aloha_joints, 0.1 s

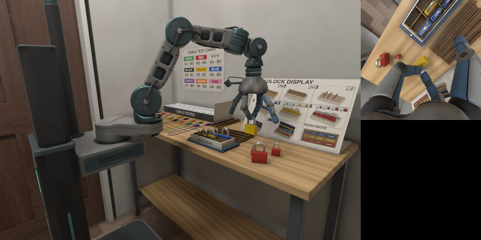R joints 55 -20 21 87 0 71 -31, 493 -374 953, 1 0 -100, 100 -8 1, 1, tips 0 -10 155, 105 0 151, 0 11 156, -102 0 154. Torso joints 530. Base. Camera -239 -817 1146, 61 75 -24, 77 -64 -4
[0.961, -0.348, 0.371, 1.527, 0.000, 1.237, -0.536, 0.01, 0.000, -0.010, 0.155, 0.105, 0.000, 0.151, 0.000, 0.011, 0.156, -0.102, 0.000, 0.154, 0.530, 0.000, 0.000, 0.000]

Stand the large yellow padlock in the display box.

[1.042, -0.416, 0.211, 1.743, -0.002, 1.189, -0.565, 0.00, 0.000, 0.009, 0.144, 0.101, 0.000, 0.153, 0.000, -0.020, 0.133, -0.099, 0.000, 0.155, 0.530, 0.000, 0.000, 0.000]
